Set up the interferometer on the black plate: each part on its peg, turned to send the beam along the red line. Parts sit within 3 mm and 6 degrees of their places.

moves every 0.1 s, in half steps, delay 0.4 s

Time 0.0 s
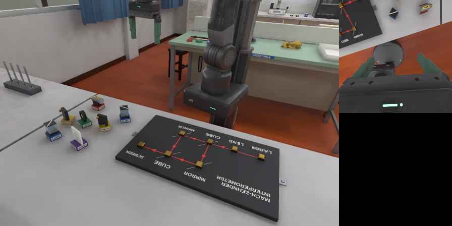C532 R478547454500600500420500561110e557464495

hold
R493504495
R483510488500502500460
R462520477500504500460
R442532465500506500460
R430540457500506500500
R428544454500506500500
R426544455498506501467
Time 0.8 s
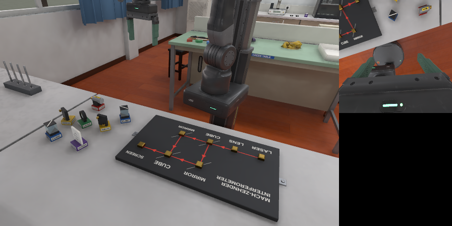C532 R473549452500600500421500562110e552464492

R426544455498506501500
R429546455500508503500
R430550457500508503500
R433552457498506501500
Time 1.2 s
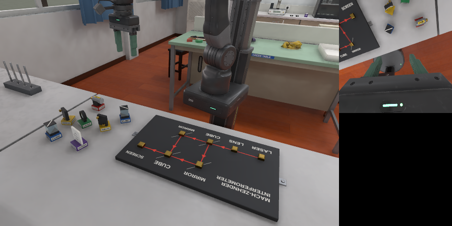C532 R457559441501600500424500565056e535469479

R433554457500506500500
R434556458500506500500
R437560462498506501500
R442564465
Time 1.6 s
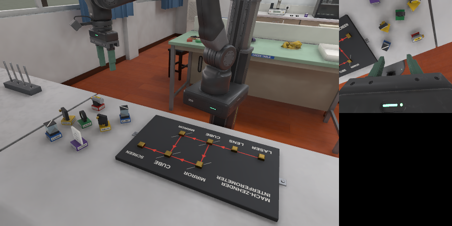C532 R441570432500600500428500569056e519478468

R448570468500504503500
R458572475500506503500
R473570483
R485552492
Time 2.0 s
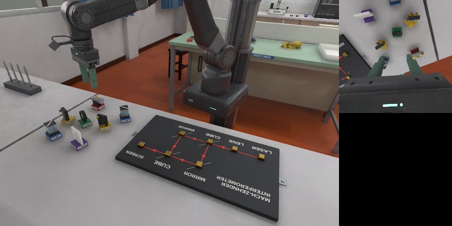C532 R426584423501600500431500572056e504490458

R495530497
R503512500500500500500
hold
hold
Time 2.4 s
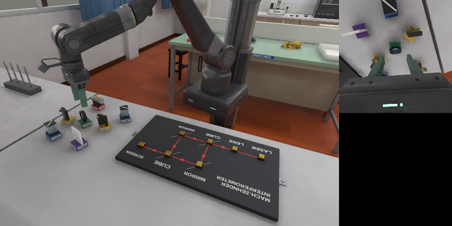C532 R419599418500600500433500574056e496500452

hold
hold
hold
R503496500
hold
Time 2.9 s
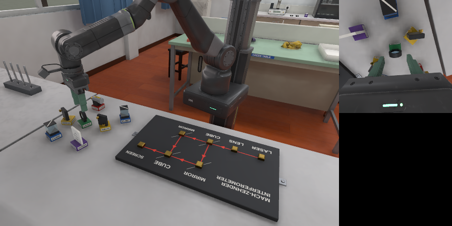C532 R419601418500600500433500574056e495501452

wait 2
R504510502
R504526502
R503546500500498500500
R503560500
R503562500
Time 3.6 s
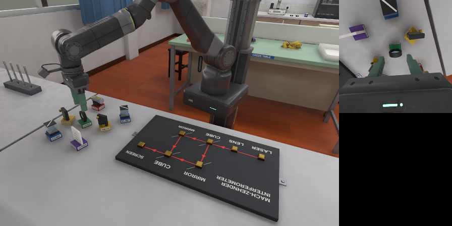C532 R419602418500600500433500574056e495501452

R501554502
R501536502
R503518500
R503504500
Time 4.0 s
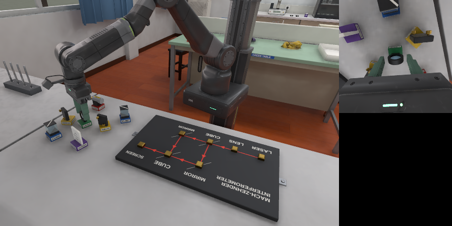C532 R420614418500600500432500573056e492506450

hold
R501498502498500501478
hold
hold
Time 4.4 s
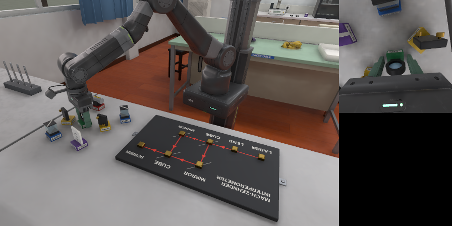C532 R420619418500600500432500573056e490509448

hold
hold
hold
hold
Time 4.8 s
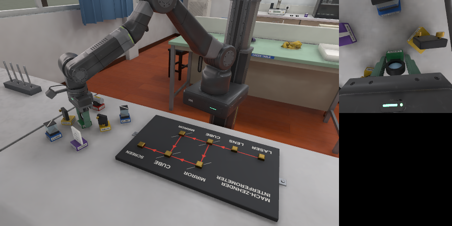C532 R419619418500600500432500573039e490509449

hold
R503480500
R504456499
R517424496500496500500
R536404491502490499500
R567410483500482500500
R595432476500472500500
R612458472500464500500
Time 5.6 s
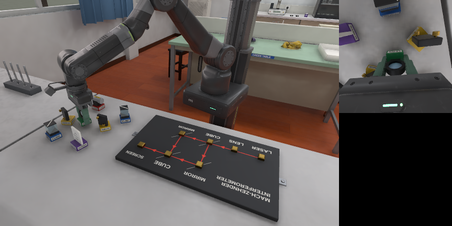C532 R420613418500600500432500573040e494504450

R617476468502458499500
R618488470502452499500
R618496470500448500500
R618498470499446498500
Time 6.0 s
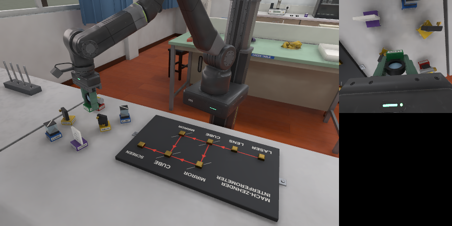C532 R436596414500600500420500560040e509490453

R618498470499446498500
R616498471500446500500
R616498471500446500500
R616498471499446498500
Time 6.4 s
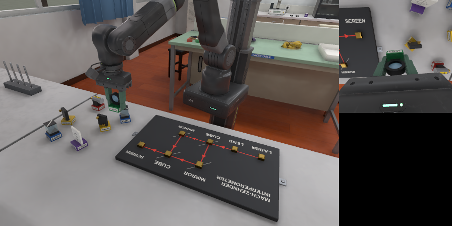C532 R462594407500600500404499527040e525482453

R616498471500446497500
R616498471502446499500
R615500469500444500500
R615500469499446498500
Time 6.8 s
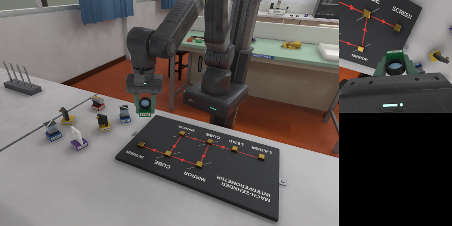C532 R488594400499600500401499485040e538477454

R616504471499448498500
R618508470499452498500
R618514470499454498500
R613524471499458498500
